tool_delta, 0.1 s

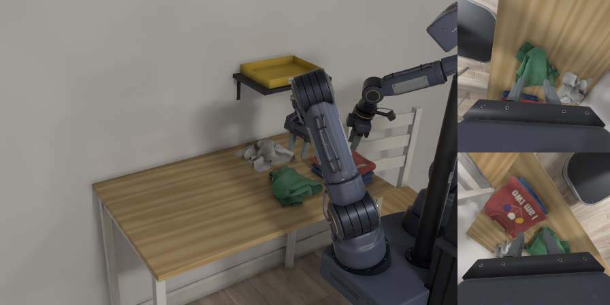R 443 796 1588, -13 97 22, -9 21 -97, 40. L 244 794 1525, -7 98 16, -72 -17 68, 40. Base. Camera 985, 1 47 88, 100 -2 0

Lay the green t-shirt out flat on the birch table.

R476509507499501516500 L521525508507497500500 B500500500
